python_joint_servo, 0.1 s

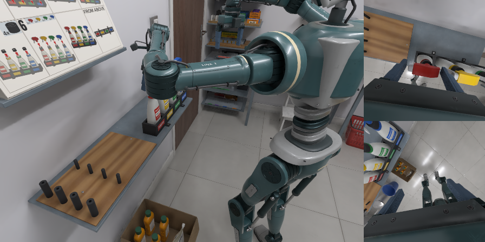R joints 114 2 -89 79 -67 96 -101, 411 69 355, 0 0 -100, 0 -100 0, 110. L joints 78 81 -69 108 77 -94 66, 431 451 238, 20 18 -96, 65 -76 -1, 85. Torso joints 488. Base. Camera -355 739 611, 72 -41 -56, -49 -87 1
right.servo_j([1.984, 0.034, -1.547, 1.378, -1.171, 1.682, -1.768])
right.gripper.move(0.110)
left.servo_j([1.356, 1.409, -1.197, 1.891, 1.337, -1.638, 1.148])
left.gripper.move(0.085)
torso.move(0.488)
base.move(0.000, 0.000, 0.000)

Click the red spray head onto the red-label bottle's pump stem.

right.servo_j([1.985, 0.034, -1.547, 1.379, -1.171, 1.681, -1.767])
left.servo_j([1.405, 1.401, -1.151, 1.898, 1.370, -1.726, 1.146])
